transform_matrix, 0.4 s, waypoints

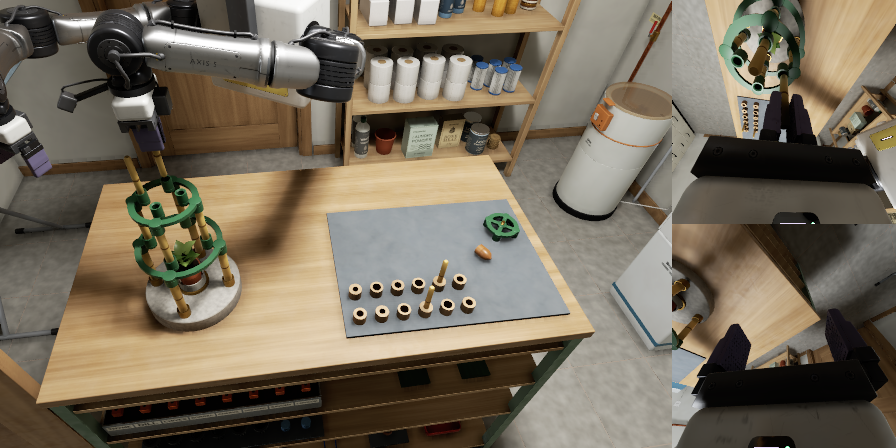R 619 -234 281, 0 0 -100, 0 -100 0, 94. L 572 103 408, 0 1 -100, -86 -52 0, 11. Base. Camera 1030 642 882, -63 -26 -73, -40 92 2
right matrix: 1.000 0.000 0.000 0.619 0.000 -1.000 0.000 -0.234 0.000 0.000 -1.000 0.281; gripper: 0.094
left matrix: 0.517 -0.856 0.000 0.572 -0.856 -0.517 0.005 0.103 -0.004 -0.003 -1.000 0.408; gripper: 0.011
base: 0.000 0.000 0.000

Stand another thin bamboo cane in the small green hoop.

left matrix: 0.516 -0.856 0.002 0.573 -0.856 -0.516 0.003 0.106 -0.002 -0.003 -1.000 0.393; gripper: 0.000
